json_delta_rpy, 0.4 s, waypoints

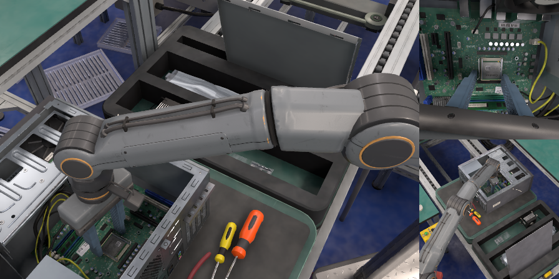R 860 -226 86, 6 5 -100, 78 62 8, 51. Camera 760 188 870, -16 -60 -78, -97 26 0

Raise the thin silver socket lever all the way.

{"arm": {"position": {"x": 0.2, "y": 0.4, "z": 2.8}, "rotation": {"roll": 0.5, "pitch": -0.1, "yaw": 0.0}, "grip": 0.31}}
